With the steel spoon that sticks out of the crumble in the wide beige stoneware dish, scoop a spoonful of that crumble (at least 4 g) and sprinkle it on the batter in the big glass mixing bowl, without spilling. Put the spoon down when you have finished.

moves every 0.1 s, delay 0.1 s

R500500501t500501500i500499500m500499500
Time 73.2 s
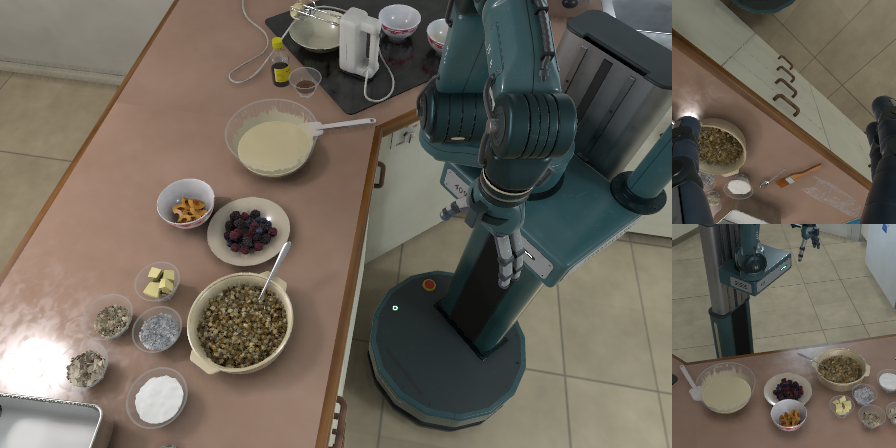C556 R545646340500600500557500418106t500437622i510562623m490562623e545582398

R498502502t500509500i500491500m500491500
R494505503501499501500t500512500i500488500m500488500
R487511506504498503500t500511500i500489500m500489500
R480519510507497505500t500509499i500490499m500490499
R474525512510495506500t500507499i500490499m500490499
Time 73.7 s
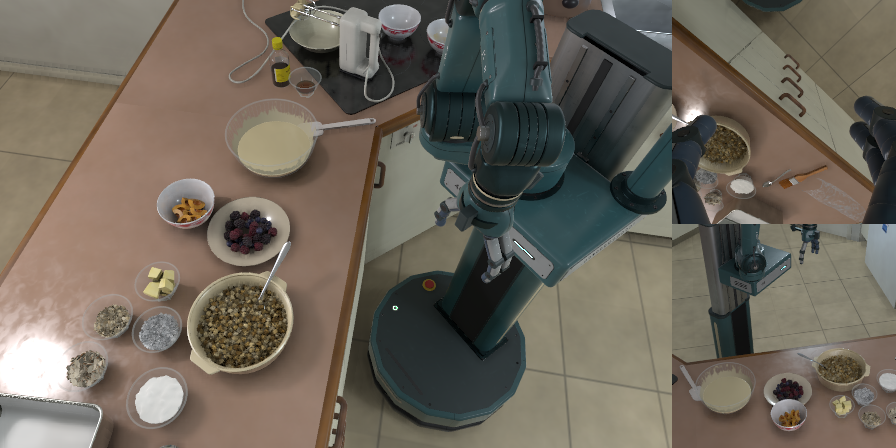C556 R539651343496600506559507419085t500450623i510549624m490549624e545582396

R470528513512494508500t500506500i500489500m500489500
R469529513513493509500t500506500i500488500m500488500
R470529513514493510500t500506500i500488500m500488500
R472527512514493510500t500507500i500488500m500488500
R475526511514492510500t500508500i500488500m500488500
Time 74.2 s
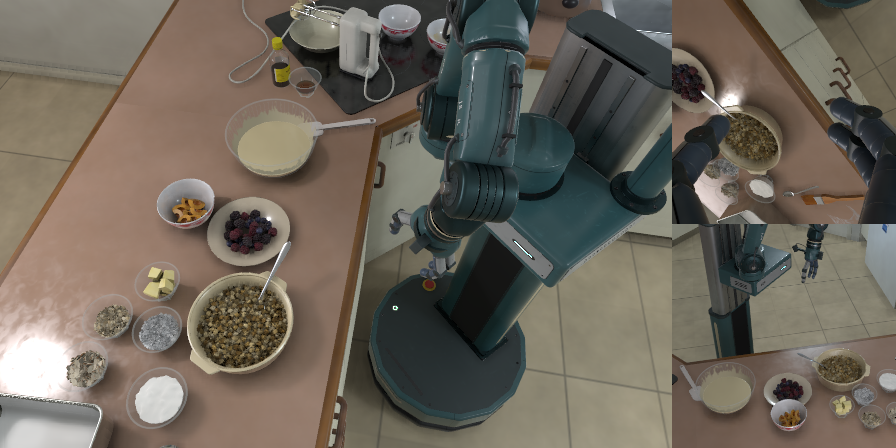C556 R523666350479593529565535432059t500459622i510533623m490533623e542585384

R476525511514492510500t500509500i500495500m500495500
R476525511514492511500t500509500i500495500m500495500
R477524511514493510500t500509500i500497500m500497500
R479524510513493510500t500502500
R479523510513493510500t500511498i500489498m500489498
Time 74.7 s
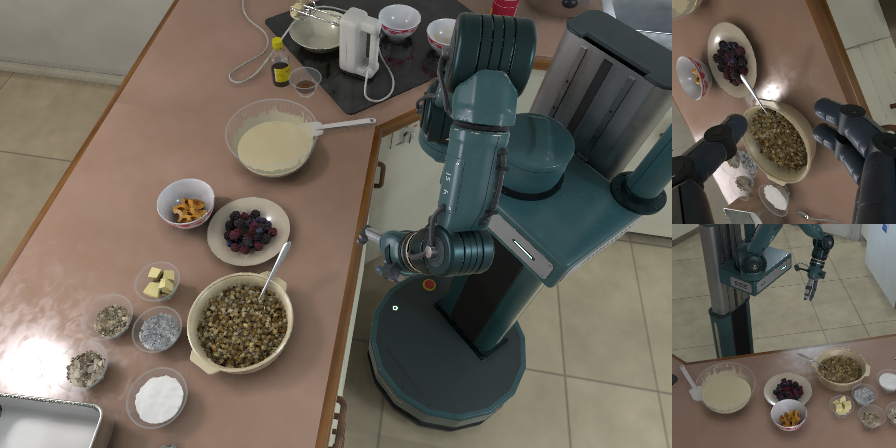C556 R510680356458577547564562455040t500470622i510525623m490525623e539593367

R479523510514492510500t500503500i500499500m500499500
R480523510514492510500t500511497i500493498m500493498
R481522510513493510500t500501501i500504501m500504501
R481522510513493509500
R481522510513492509500
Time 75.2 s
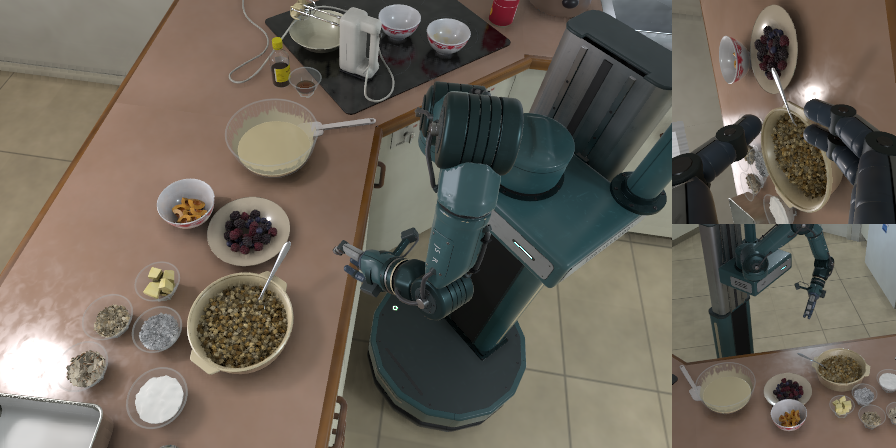C556 R498692361439554558555581482030t500477622i510522623m490522623e536608351

R482522510514492510500
R483521510514493510500t500499500
R483521510513493509500
R483522510513492509500
R483521510513492509500
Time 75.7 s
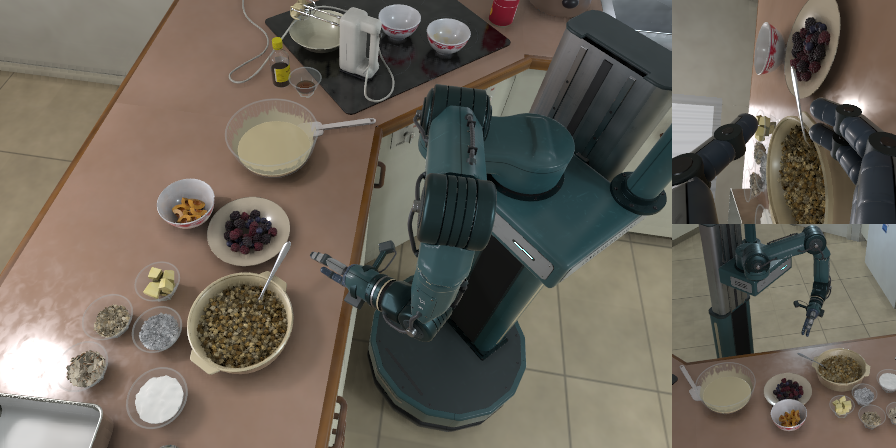C556 R488703366424526560541591512034t500475622i510524623m490524623e533631340

R484521510513493509500
R486519509512493508500
R488517509511494507500
R491513507508495505500
R494508505505497503500e498520510
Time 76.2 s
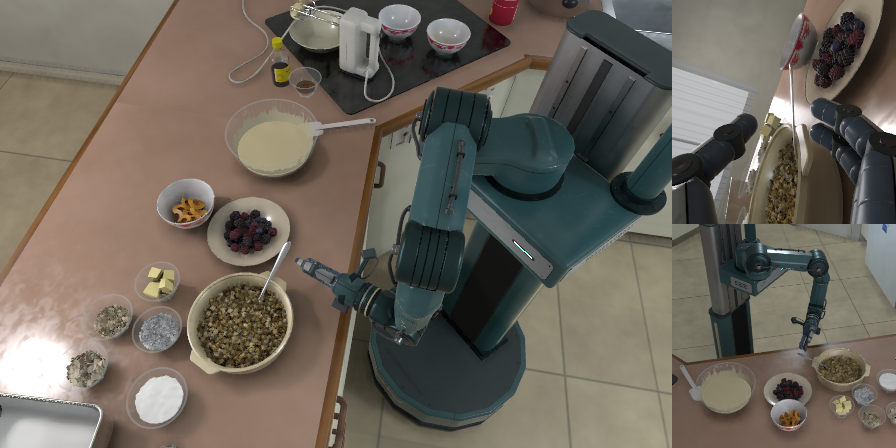C556 R480712370416503554525590535034t500475622i510524623m490524623e528653340

R497504503502498502500
hold
hold
hold
R498500503t500505500i500495500m500495500
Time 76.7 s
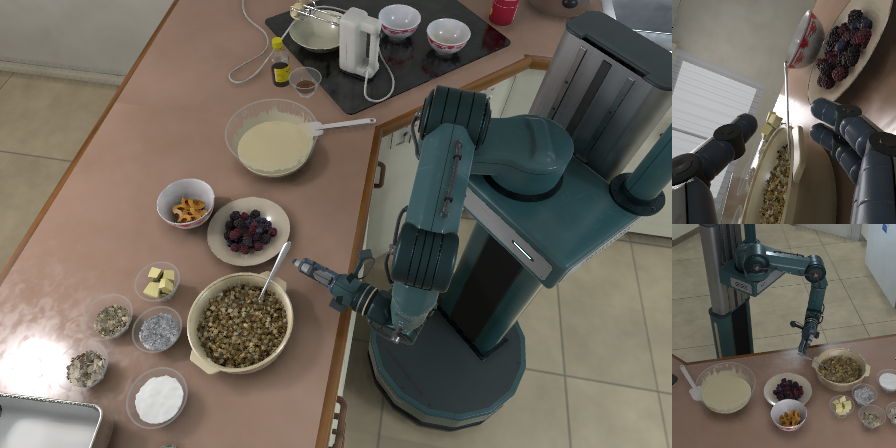C556 R479714370415500552523590537034t500475622i510524623m490524623e528656342

R495500505
R490500508t500505500i500494500m500494500
R486500511t500505500i500494500m500494500
R484500512499499501500t500503499i500498499m500498499
R485500511t500510497i500492498m500492498
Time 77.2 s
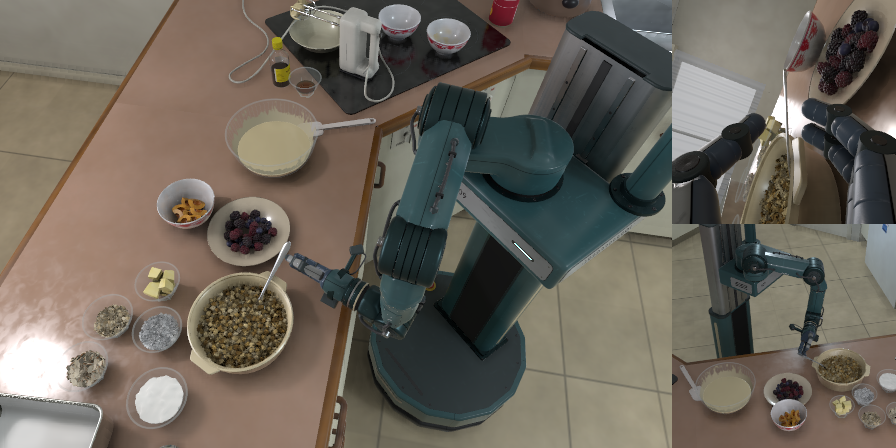C556 R474714374415500552523590537020t500482622i510517623m490517623e523656346

R489500508t500505500i500495500m500495500
R494500506
R497500503t500502502i500497501m500497501
Rt500503500i500496500m500496500
R501499501t500505500i500495500m500495500
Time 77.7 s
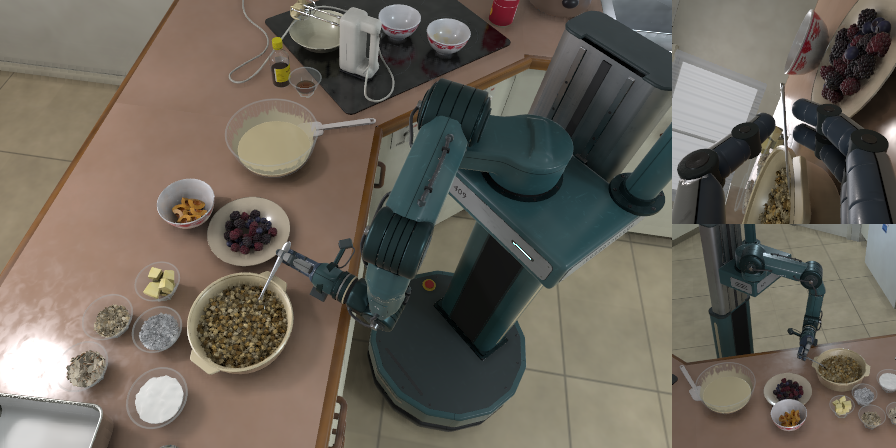C556 R470714376414500552522590537008t500488622i510511623m490511623e519657349

R501499501t500505500i500495500m500495500
Rt500505500i500495500m500495500
Rt500505500i500495500m500495500
R500499500t500505497i500496498m500495498
R499498498501500499500t500515492i500489494m500488494
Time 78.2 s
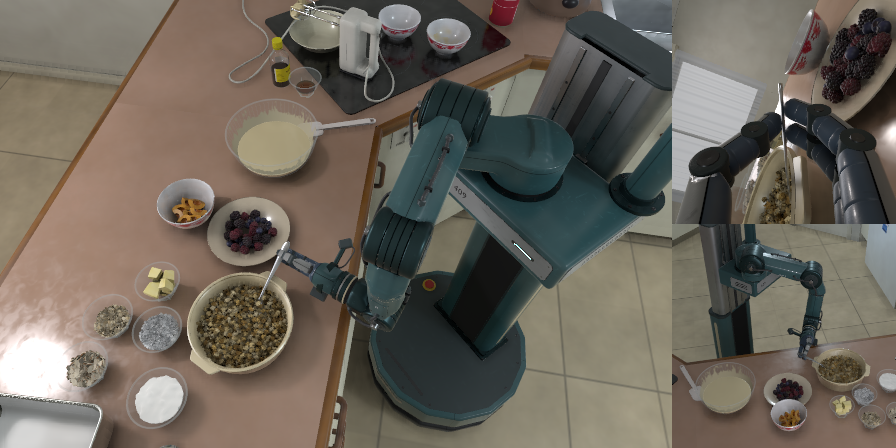C556 R470714376414500552522590537000t500493623i510506624m490507624e519656348

R497497494502500499500t500523485i500482489m500481489
R495496492502500499500t500524484i500481489m500481488
R494496491502500499500m500480489
R495496491
R496496493498499501500
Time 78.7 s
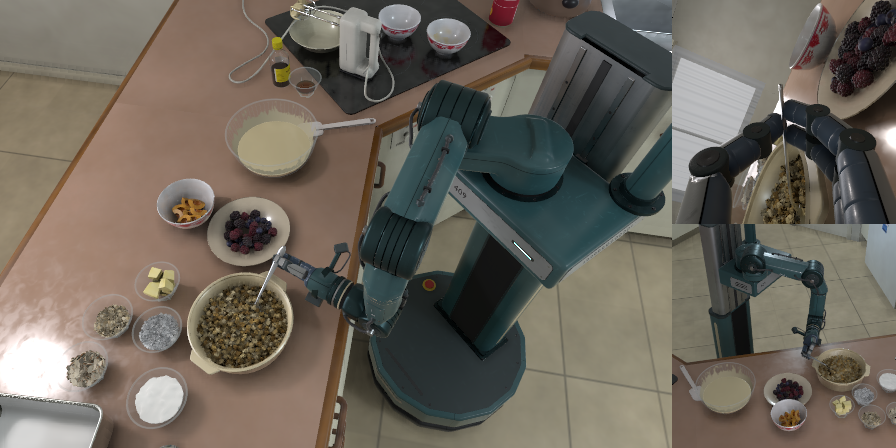C556 R467712372415500552524588540000t500495621i510505622m490506623e518655347

R498495496495499502500
R500495500493500504500
R501494501492500505500
R501493502492500505500m500478487
R501490502494500504500
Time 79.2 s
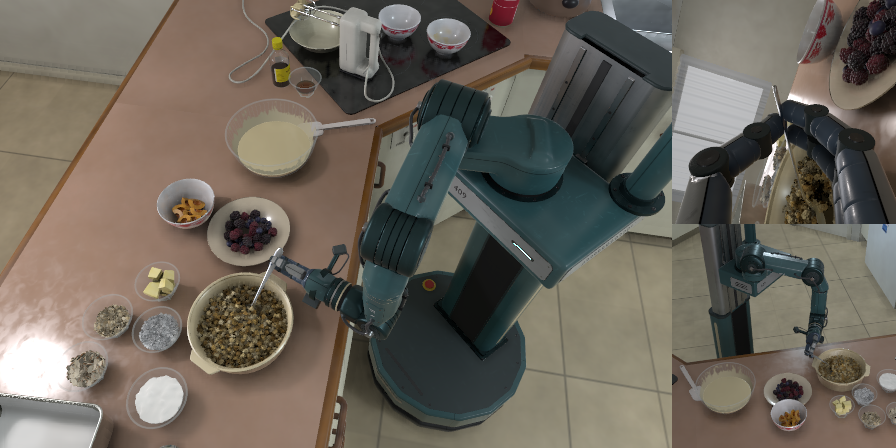C556 R467709371414500551518594529000t500495621i510504622m490507624e518652348

R500486501
R499483499501500500500
R498479496506500497500
R497476494510500494500
R496475493512501493500
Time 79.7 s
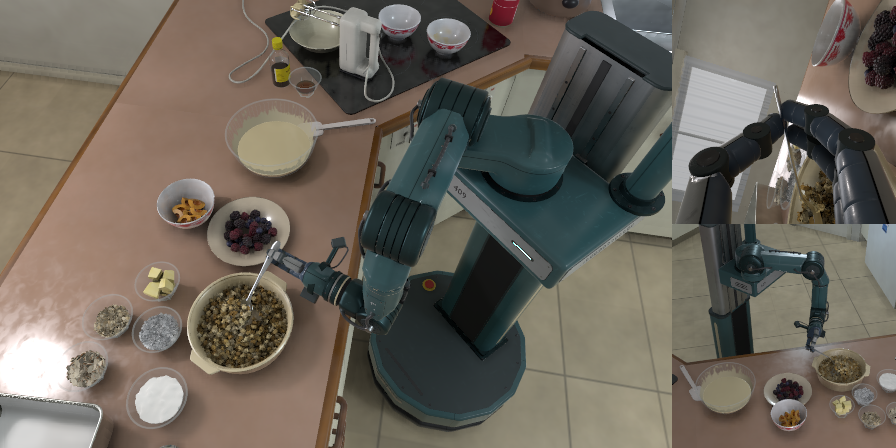C556 R466700369414500551521591535000t500495621i510504622m490506623e518642347

R495475493512501493500
R496478494510500495500
R498481496507500497500
R500485500502500499500
R502490504497500502500
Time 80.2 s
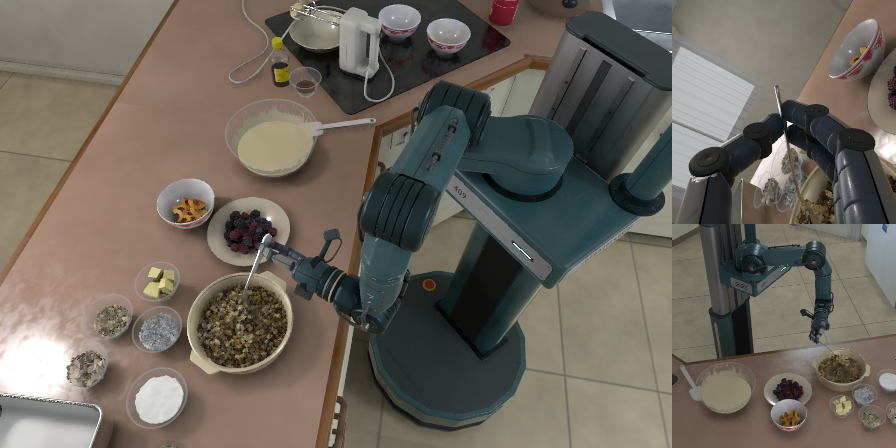C556 R464689366414500552529583548000t500495621i510504622m490506623e518632347

R504495507492500505500
R505499510489500507500t500522486i500483491
R506504511486500508500
R507507512484500509500
R507509511484500510500
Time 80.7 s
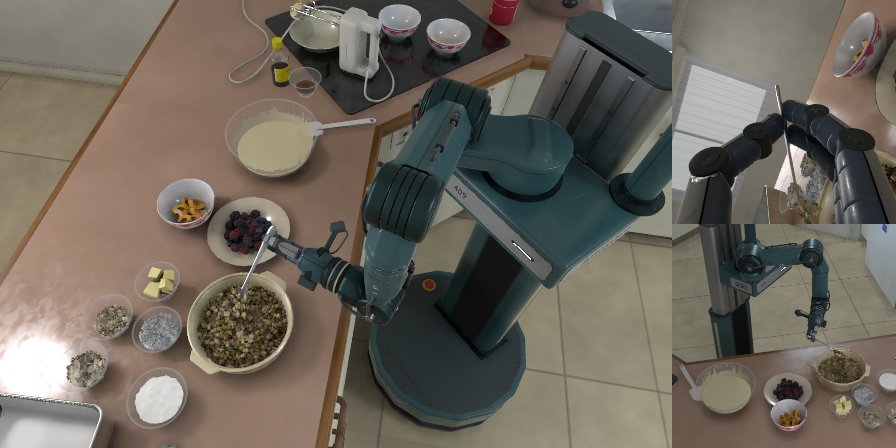C556 R467689370414500551517594529000t500495621i510504622m490506623e519632349

R506509511484500510500
R505510509484500509500
R505510508484500509500
R504509506486500508500
R503507505488501507500
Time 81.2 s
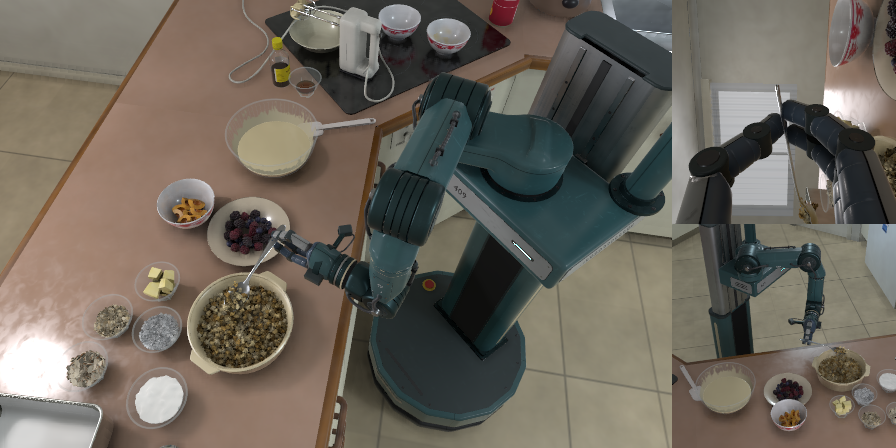C556 R469695375414500551500600501000t500495621i510504622m490506623e520638351

R502505503491500505500
R501503502495500503500
R500501501497500501500
R500500501m500477486
hold
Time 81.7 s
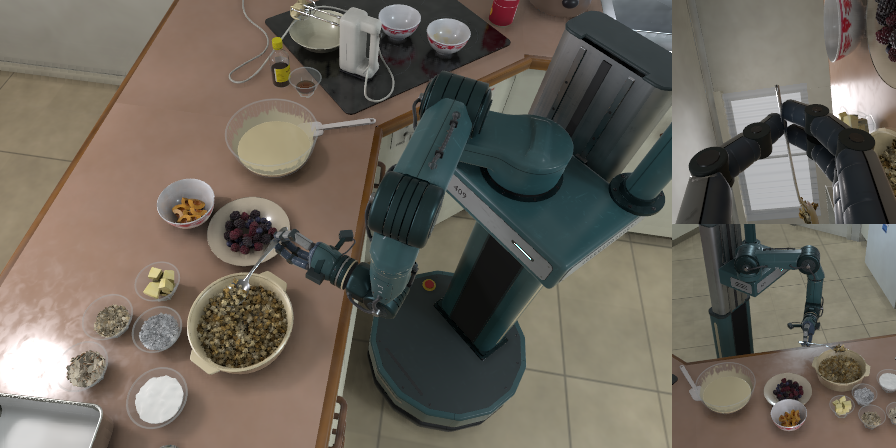C556 R469697375414500552495600491000t500495621i510504622m490506623e521639351

hold
hold
hold
R501499502
hold
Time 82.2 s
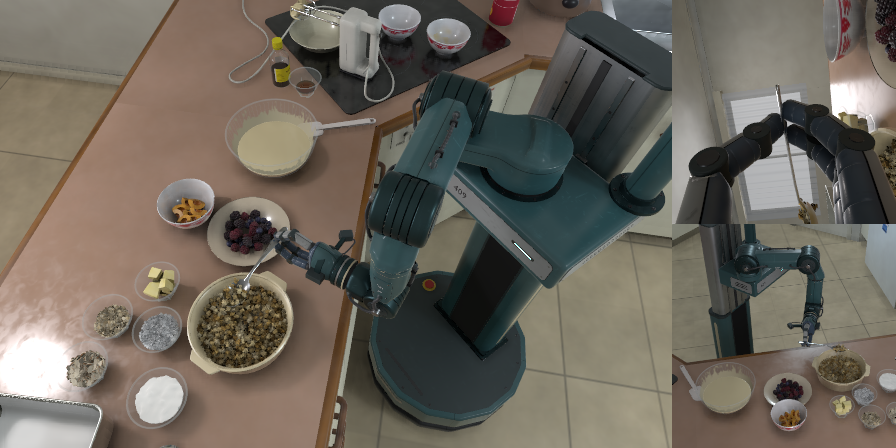C556 R469697375414500552495600491000t500495621i510504622m490506623e521639351

hold
hold
hold
hold
hold
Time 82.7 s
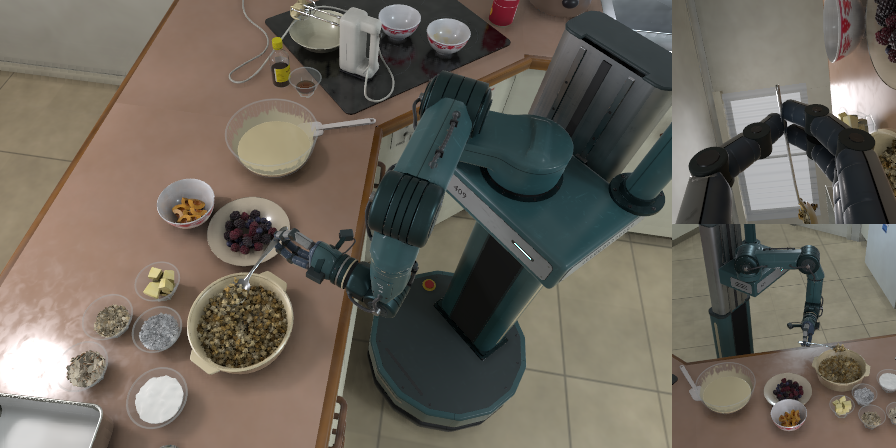C556 R469697375414500552495600491000t500495621i510504622m490506623e521639351

hold
hold
hold
hold
hold
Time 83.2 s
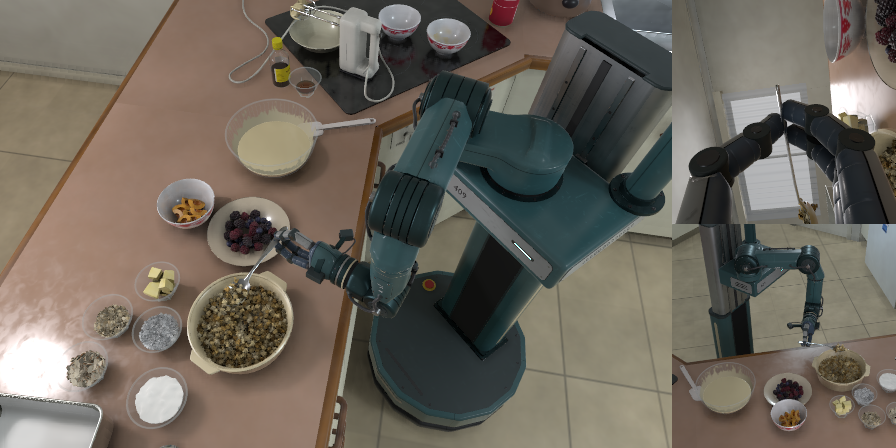C556 R469697375414500552495600491000t500495621i510504622m490506623e521639351

hold
hold
hold
hold
hold
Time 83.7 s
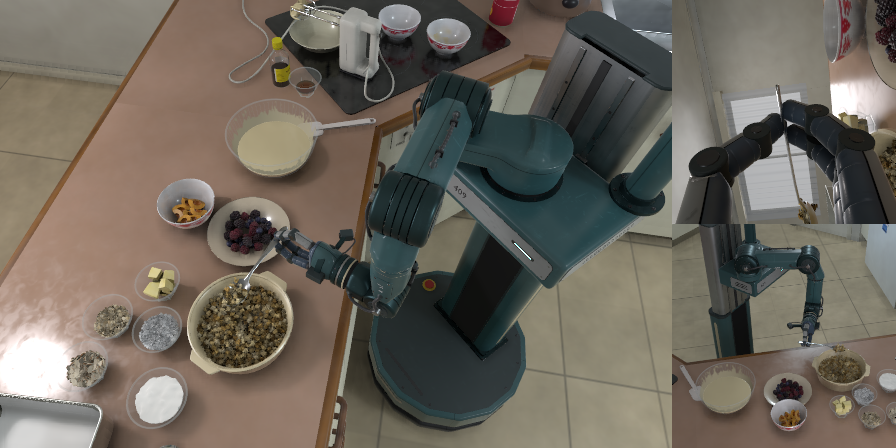C556 R469697375414500552495600491000t500495621i510504622m490506623e521639351

hold
hold
hold
hold
hold
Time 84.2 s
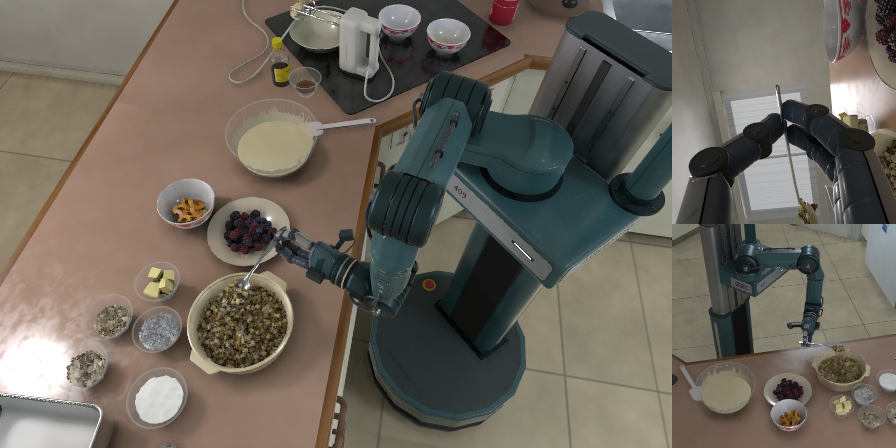C556 R469697375414500552495600491000t500495621i510504622m490506623e521639351

hold
Rt500521487m500476485
hold
hold
hold
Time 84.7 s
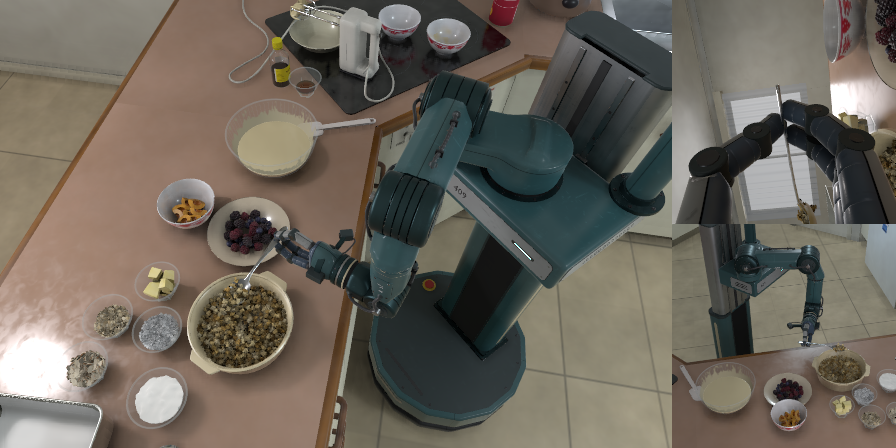C556 R469697375414500552495600491000t500494621i510504622m490506623e521639351

hold
hold
hold
hold
hold
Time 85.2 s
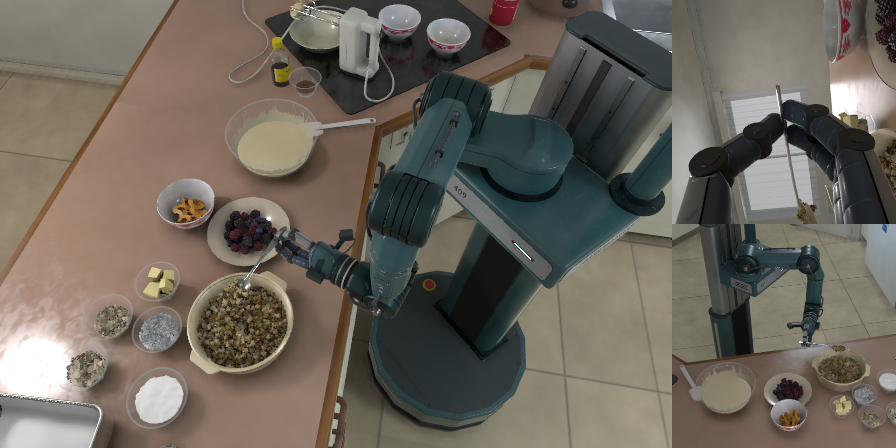C556 R469697375414500552495600491000t500494621i510504622m490506623e521639351

hold
hold
hold
hold
hold
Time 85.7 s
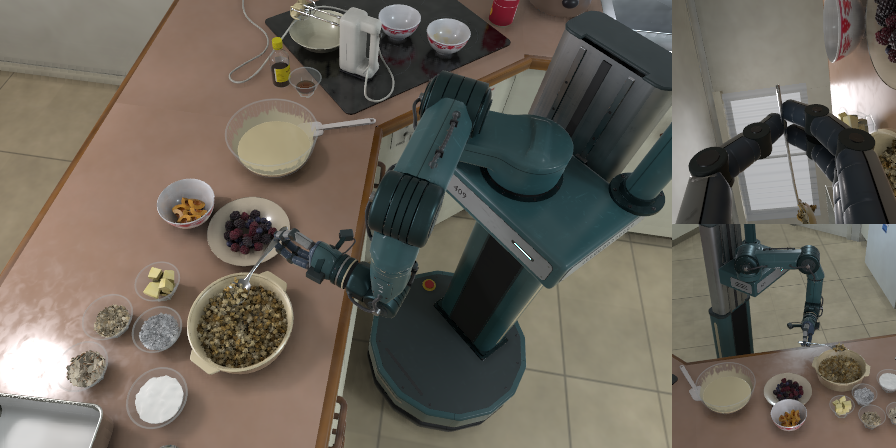C556 R469697375414500552495600491000t500494621i510504622m490506623e521639351

hold
hold
hold
hold
hold
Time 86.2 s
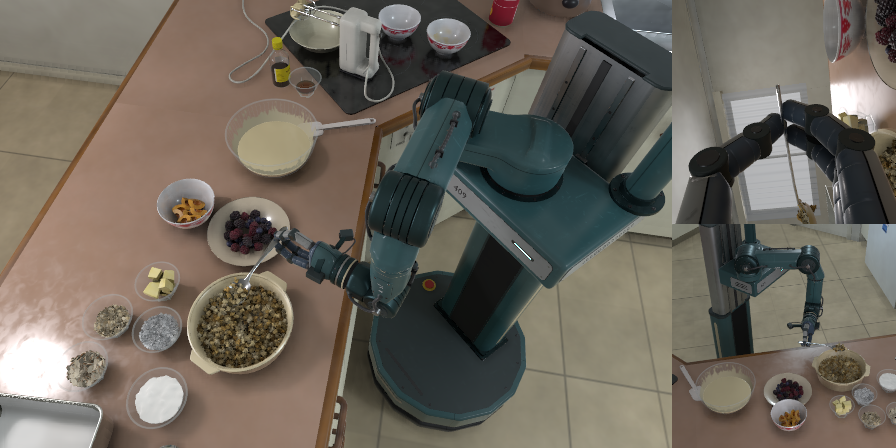C556 R469697375414500552495600491000t500494621i510504622m490506623e521639351

hold
hold
hold
hold
hold
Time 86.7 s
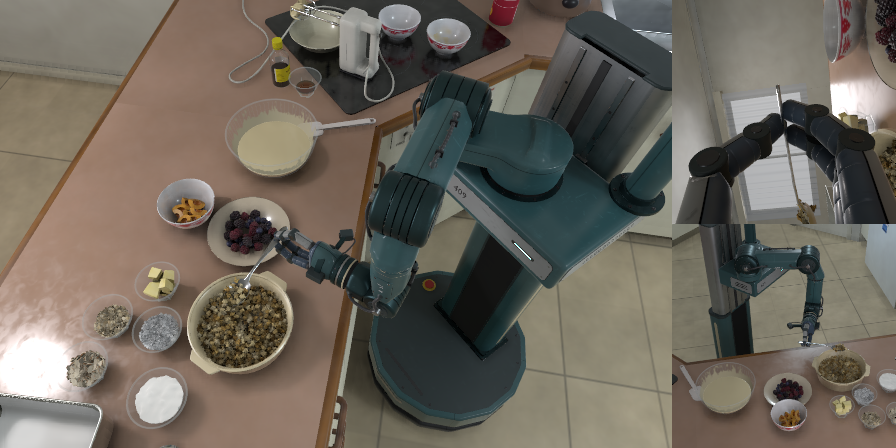C556 R469697375414500552495600491000t500494621i510504622m490506623e521639351

hold
hold
hold
hold
hold
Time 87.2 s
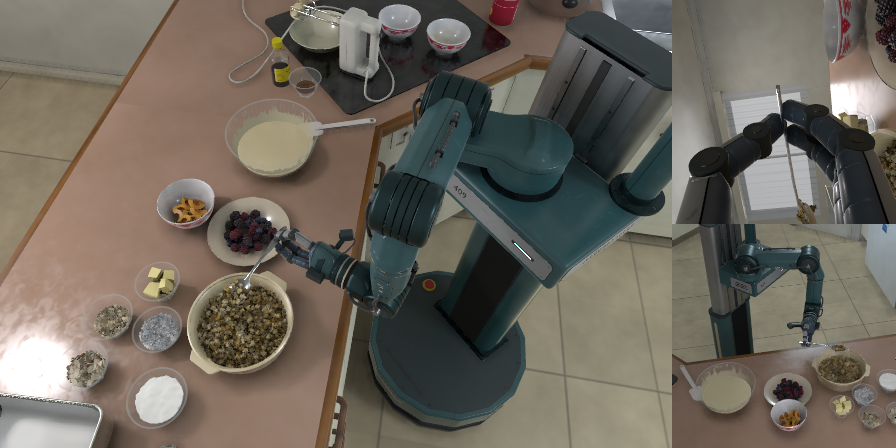C556 R469697375414500552495600491000t500494621i510504622m490506623e521639351

hold
hold
hold
hold
hold
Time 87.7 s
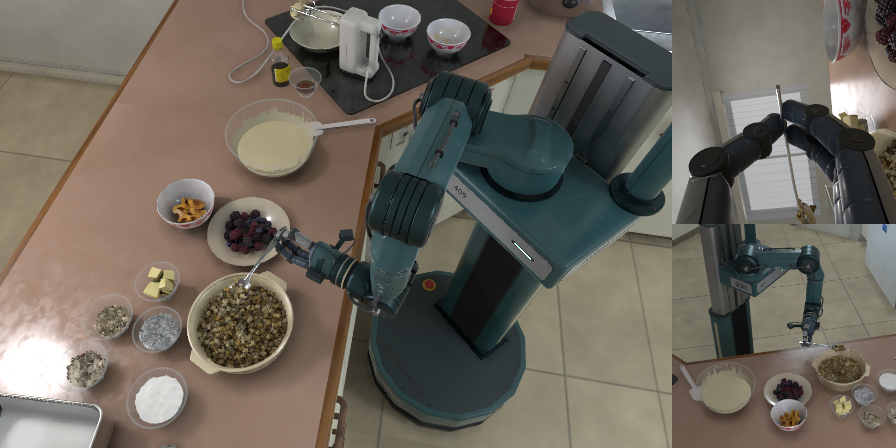C556 R469697375414500552495600491000t500494621i510504622m490506623e521639351

hold
hold
hold
hold
hold
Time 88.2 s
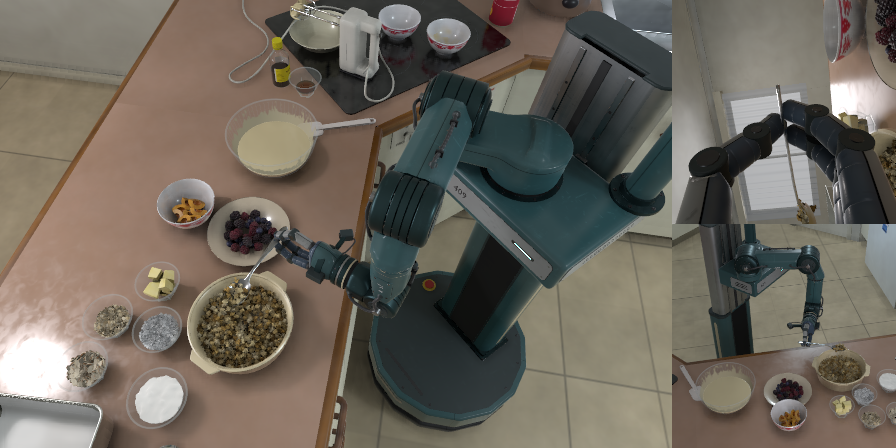C556 R469697375414500552495600491000t500494621i510504622m490506623e521639351

hold
hold
hold
hold
hold
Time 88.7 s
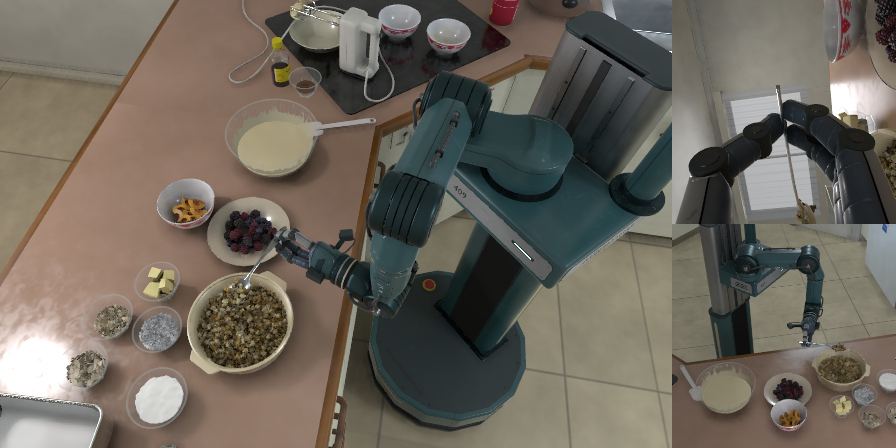C556 R469697375414500552495600491000t500494621i510504622m490506623e521639351

hold
Rt500521488m500476484
hold
hold
hold
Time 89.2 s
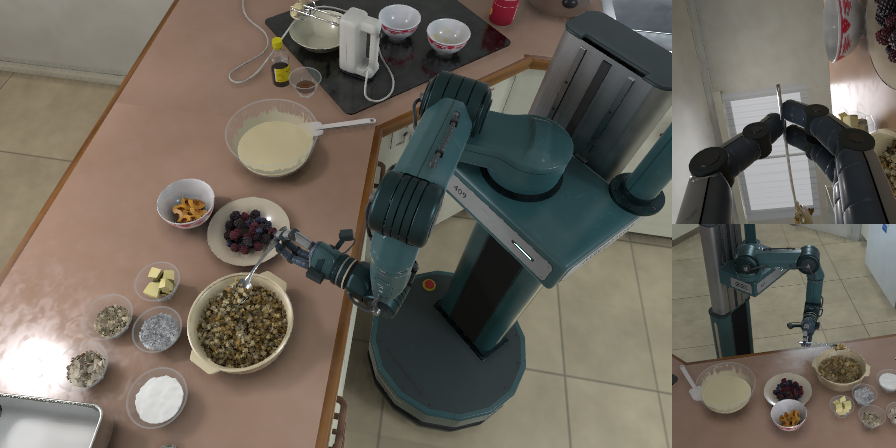C556 R469697375414500552495600491000t500494622i510504622m490505622e521639351

hold
hold
hold
hold
hold
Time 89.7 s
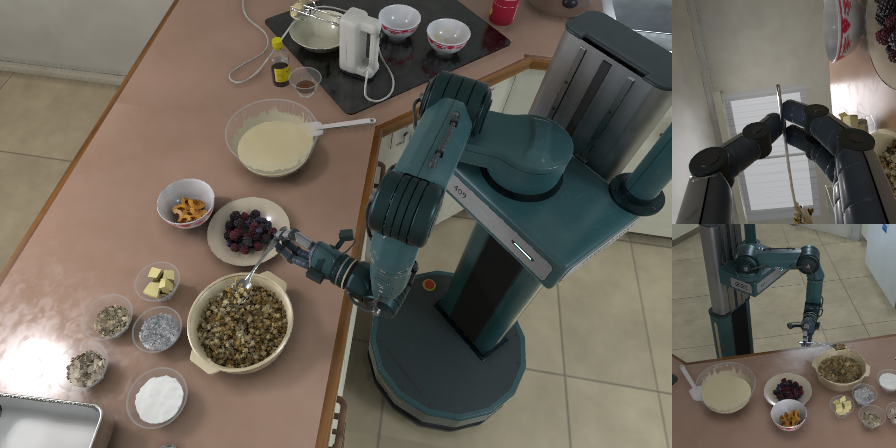C556 R469697375414500552495600491000t500494622i510504622m490505622e521639351

hold
hold
hold
hold
hold
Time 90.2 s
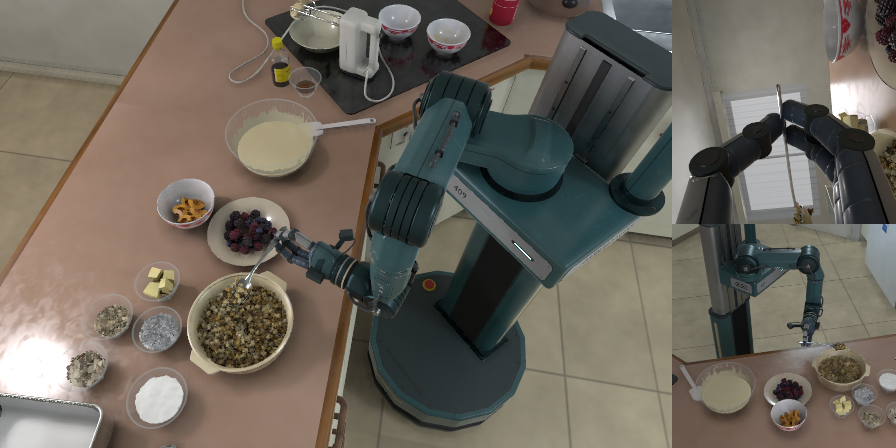C556 R469697375414500552495600491000t500494622i510504622m490505622e521639351

hold
R502499505500501500500
R504498511500502501500
R507498519500504501500
R510497527500506500500
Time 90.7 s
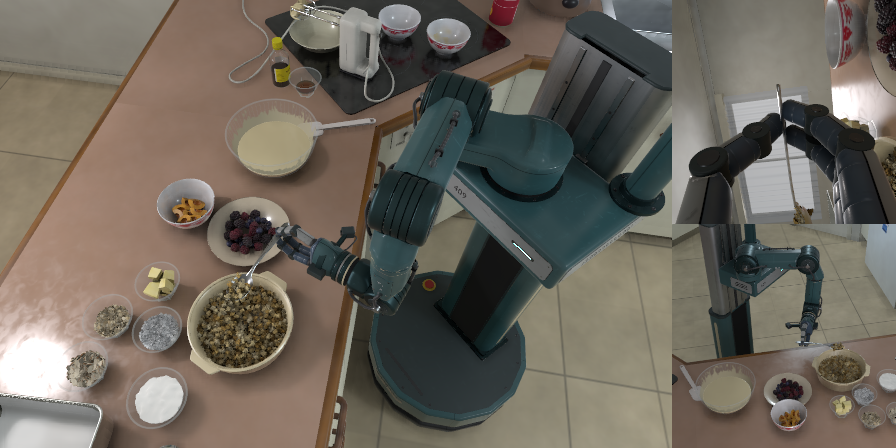C556 R471696380416500554494600492000t500494622i510504622m490505622e520639352

R513496536500509500500
R514496542500510500500
R515497545500511500500
R515497546500512500500
R515497546500512500500
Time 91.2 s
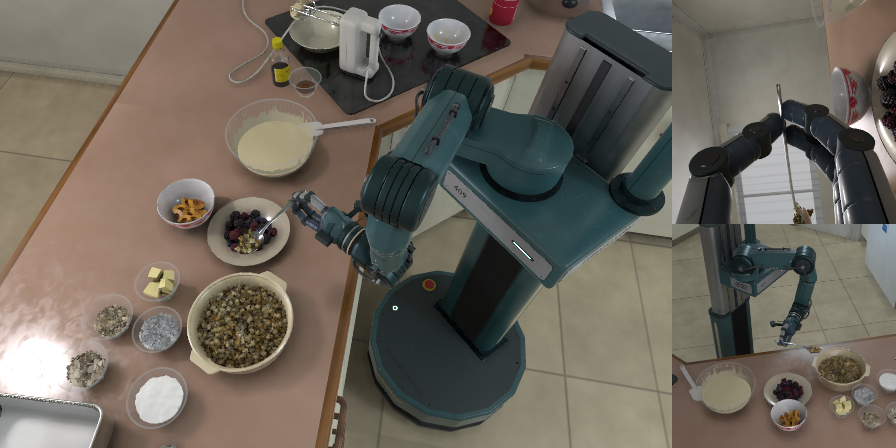C556 R479694402427500568494600493000t500494622i510504622m490505622e517637359

R515498546499512500500
R515499545499511500500
R514499545500511500500
R513500545500512500500
R513500544500512501500
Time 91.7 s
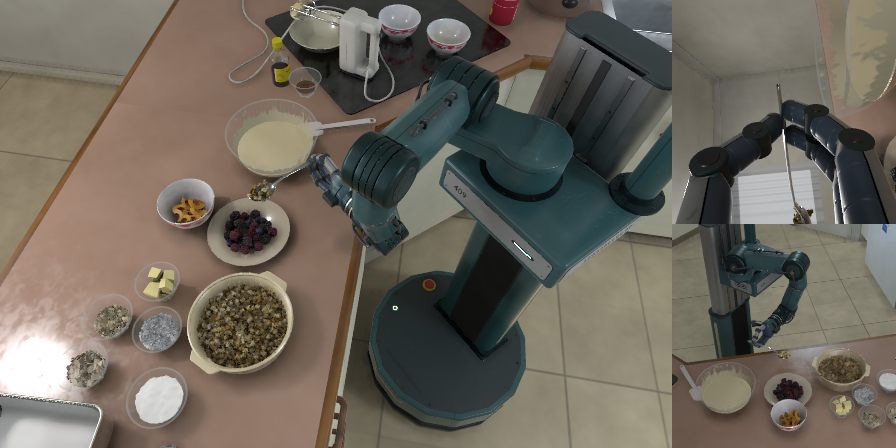C556 R486694426443500582492600494000t500494622i510504622m490505622e510638371

R513500544500511500500
R512500543500511500500
R512499542500511499500
R511498541501511498500
R509495538502510495500e502491544
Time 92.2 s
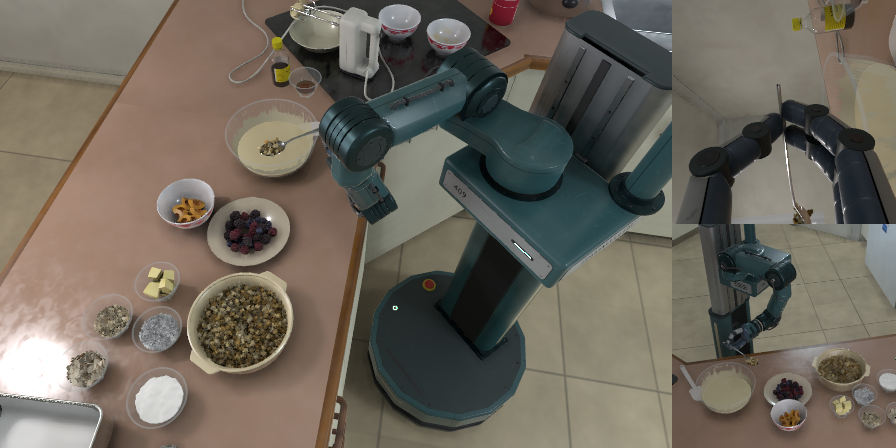C556 R493694450461500592493600497000t500494622i510504622m490505622e502638390

R507492535503509491500
R506488530505508486500
R502486524506507482500t500522487m500477486
R497485517506505479500
R493485511507503477500
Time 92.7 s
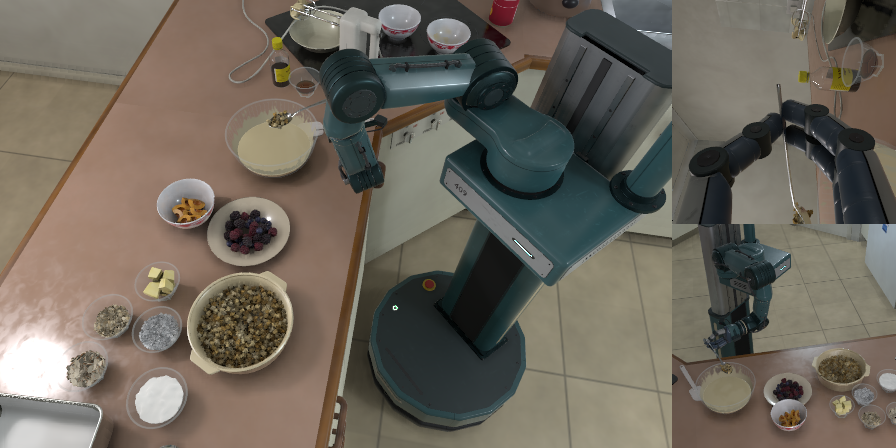C556 R495688465475501597521598504000t500494622i510504622m490505622e502630408

R489486504507502476500
R485487498507501475500
R482488495507500475500
R478488494506500474500
R474488493506500474500
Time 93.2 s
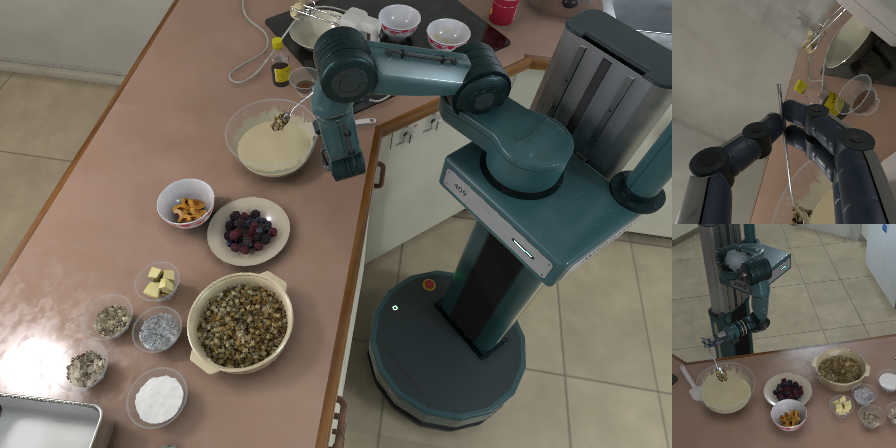C556 R485681465477501597563576514000t500494622i510504623m490505622e499623410

R470488491507499474500
R468488491507499474500
R466489490507499474500
R464491490506500474500
R464494490506500474500
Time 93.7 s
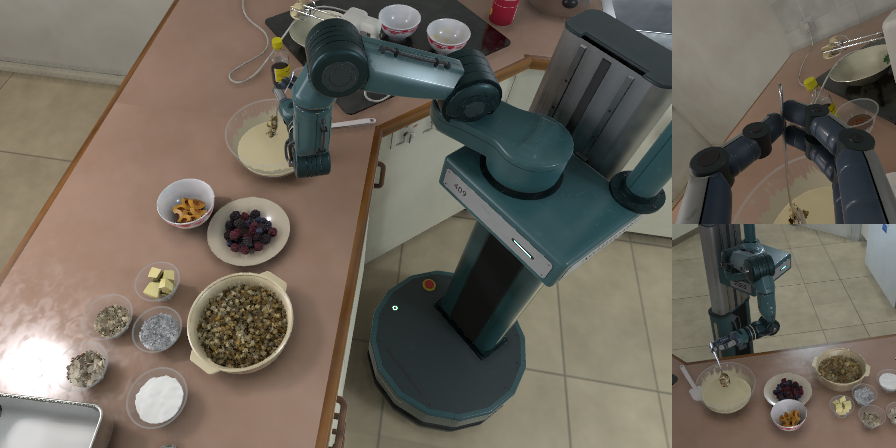C556 R467676461478500597591535521000t500494622i510505623m490505622e496620407

R465497490507499474500
R465500490507499474500
R466503491506499474500
R467506491506499474500
R471508492506499476500t500522486m500479486
